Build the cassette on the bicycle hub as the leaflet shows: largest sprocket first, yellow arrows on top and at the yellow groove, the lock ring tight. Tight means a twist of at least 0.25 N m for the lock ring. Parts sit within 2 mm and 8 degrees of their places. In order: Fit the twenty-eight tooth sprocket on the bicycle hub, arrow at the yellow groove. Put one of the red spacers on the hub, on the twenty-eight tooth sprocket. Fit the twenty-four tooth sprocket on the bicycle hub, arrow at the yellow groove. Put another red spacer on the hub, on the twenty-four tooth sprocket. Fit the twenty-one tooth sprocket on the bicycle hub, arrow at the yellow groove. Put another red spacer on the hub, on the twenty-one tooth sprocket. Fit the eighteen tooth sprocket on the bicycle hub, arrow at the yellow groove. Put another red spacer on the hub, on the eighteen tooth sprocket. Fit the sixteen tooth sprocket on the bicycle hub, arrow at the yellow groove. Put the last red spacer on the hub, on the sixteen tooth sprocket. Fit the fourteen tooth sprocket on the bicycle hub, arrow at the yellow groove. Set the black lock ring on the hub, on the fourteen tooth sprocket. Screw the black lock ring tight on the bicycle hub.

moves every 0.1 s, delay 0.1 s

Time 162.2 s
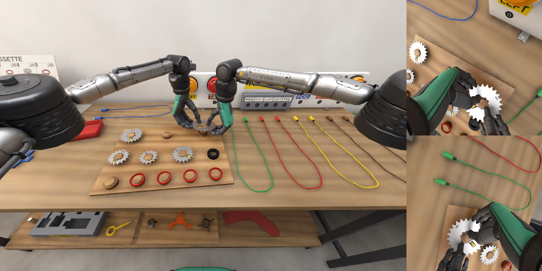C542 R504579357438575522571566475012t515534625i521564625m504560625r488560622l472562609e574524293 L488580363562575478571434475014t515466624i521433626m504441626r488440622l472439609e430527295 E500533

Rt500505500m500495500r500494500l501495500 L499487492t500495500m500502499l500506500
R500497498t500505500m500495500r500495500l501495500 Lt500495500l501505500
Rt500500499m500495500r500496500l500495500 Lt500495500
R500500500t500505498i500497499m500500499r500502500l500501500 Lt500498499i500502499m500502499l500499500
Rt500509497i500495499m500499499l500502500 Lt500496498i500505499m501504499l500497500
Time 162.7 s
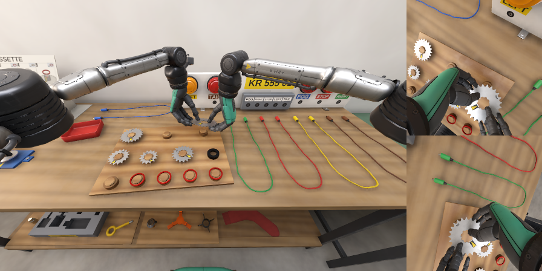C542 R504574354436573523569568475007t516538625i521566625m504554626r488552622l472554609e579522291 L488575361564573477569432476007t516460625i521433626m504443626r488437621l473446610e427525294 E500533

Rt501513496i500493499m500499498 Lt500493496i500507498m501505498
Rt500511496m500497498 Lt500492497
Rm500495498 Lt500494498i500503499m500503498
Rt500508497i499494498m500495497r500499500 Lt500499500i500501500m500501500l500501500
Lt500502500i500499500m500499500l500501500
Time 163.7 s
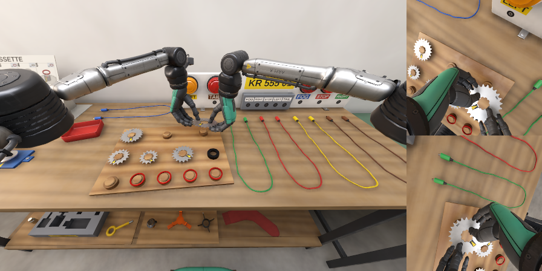C542 R505574354436573523569568475002t516542623i521563625m504554625r488554622l472557609e579522291 L488575361564573477569432476011t516462624i521432625m504440626r488434621l472441610e427525295 E500533

Lr500503500
Lr500504500
hold
Lm500502500
L501499499
Rt499507497 L502499499i499501499m500502499
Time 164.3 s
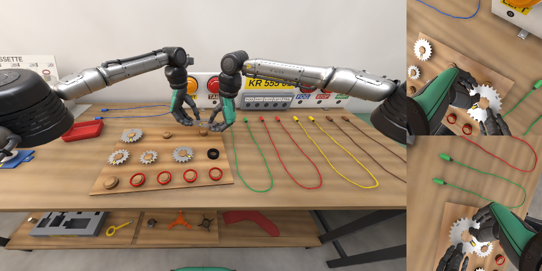C542 R505574354436573523569568475002t516542623i521563625m504554625r488554622l472557609e579522291 L488575361564573477569432476013t516463623i521430625m504439626r488439621l472440610e427525295 E500533

L502499499i499502500m500502499
L502499499
Li500502500m500502499
L501499499
hold
hold
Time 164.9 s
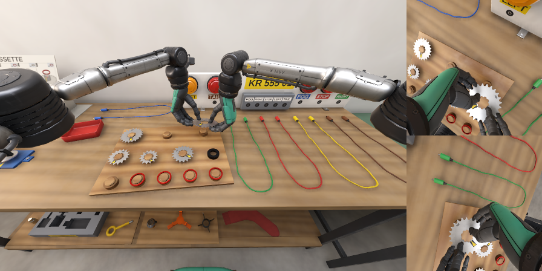C542 R505574354436573523569568475002t516542623i521563625m504554625r488554622l472557609e579522291 L489575360564573477569432476013t516463623i521431625m504439626r488439621l472440610e427525295 E500533

Li501502500
Lt499501501i500501500r500502500l500504500
Lt499499501i501500500m500501500r500504500l500506500
Li500499500r500504500l500506500
Rt498507498m501495498 Lt500496500r500504500
Lt500496500r499500500
Lt500496500i500501500r500499500
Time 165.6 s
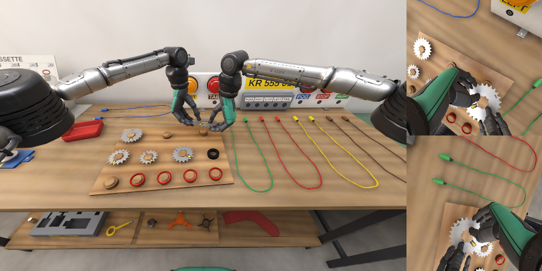C542 R505574354436573523569568475002t515542623i520563625m504554625r488554622l472557609e579522291 L489575360564573477569432476012t515461624i521430626m504439626r488442622l472446610e427525295 E500533

Ll500499500
Lt500498499i500503500m500503499l500493499
Lt501494497i499506499m500504498r500501500
Li499505499
Lt500495498i500505499m500504499l500499500
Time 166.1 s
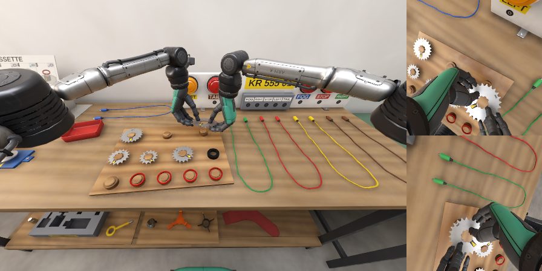C542 R505574354436573523569568475002t515542624i521563625m505554625r488554622l472557609e579522291 L489575360564573477569432476005t516456623i521432626m504440625r487441622l472441609e427525295 E500533

Lt500497499r500502499
Lm501504499
hold
Lr500501500
Rt499505498i500497499m500496497
Rt500502500i500499500m500499500
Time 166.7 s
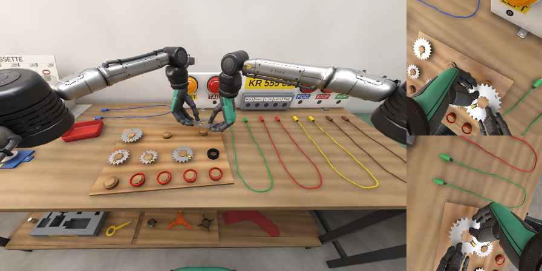C542 R505574354436573523569568475002t515542624i521563625m505554625r488554622l472557609e579522291 L489575360564573477569432476004t516456623i521433625m504441626r487442622l472441609e427525295 E500533

Rt500499500i500501500m500501500r500501500
Rt500498500i500501500m500501500r500502500l500502500
Rt500497500i500501500m500502500r500503500l500503500
Rt499497500i500501500r500503500l500504500
Rt499497500m500502499
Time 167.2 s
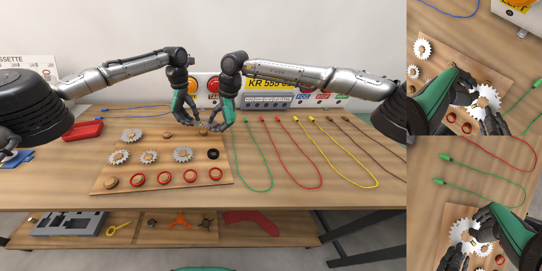C542 R505574354436573523569568475007t516539624i521567625m504557626r488557622l472559609e579522291 L489575360564573477569432476004t516456623i521433625m504441626r487442622l472441609e427525295 E500533

Ri500501499
Rt500499500
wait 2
Rm500499500
R501499499
R502499499
R503499499i500499500
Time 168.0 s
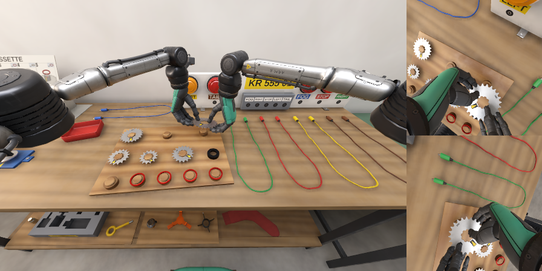C542 R505574354436573523569568475011t515537624i521568624m504559625r488558622l472561609e579522291 L489575360564573477569432476003t516456623i521434625m504442626r487443622l472441609e427525295 E500533

Ri500499501m501499500
hold
R501499499 Lt498496499i500502499
Ri499498500m500499500
hold
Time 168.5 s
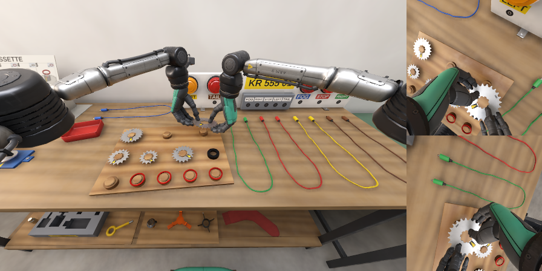C542 R505574354436573523569568475011t515537624i521568625m505558626r488558622l472561609e580522291 L489575360564573477569432476003t516456623i521434625m504442626r487443622l472441609e427525295 E500533

hold
Rt500502501i501500500m499499499r500494500l500495500
hold
Rt500503500r500494499l500495500
Rt500505500r500499499l500495500
Rt500502499i500498500r500503499l500503500
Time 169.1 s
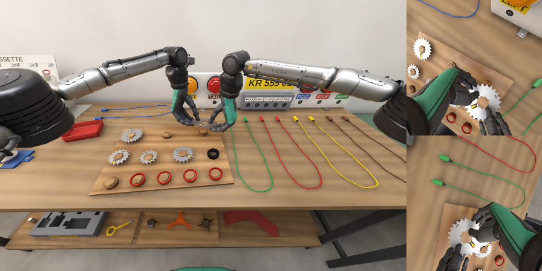C542 R506574354436573523569568475009t515539624i521568625m504558625r488554622l472556609e580522291 L489575360564573477569432476003t516456623i521433625m504442626r487443622l472441609e427525295 E500533

Rt501505498i500496499m500498499
Rt501508497i500494499m500497499 Li500502500m500503498
Rt500505498i500496499
Rm500497499r500499500 Lt499497499
hold
